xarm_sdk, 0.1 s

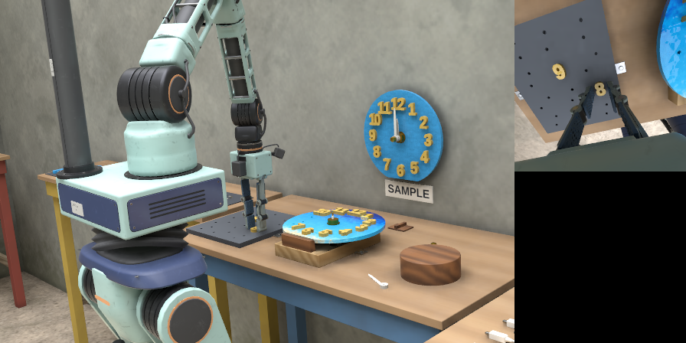R 401 209 35, -1 0 -100, 4 -100 0, 31. Base. Camera -623 -1126 535, 60 77 -21, 77 -63 -8
arm.set_servo_cartesian([400.8, 208.6, 35.3, -179.9, 0.5, 2.5])
arm.set_gripper_position(192)
base.move(0.0, 0.0, 0.0)

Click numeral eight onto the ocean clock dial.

arm.set_servo_cartesian([400.8, 208.6, 35.4, -179.9, 0.4, 2.5])
arm.set_gripper_position(1)
base.move(-0.1, 0.0, 0.0)
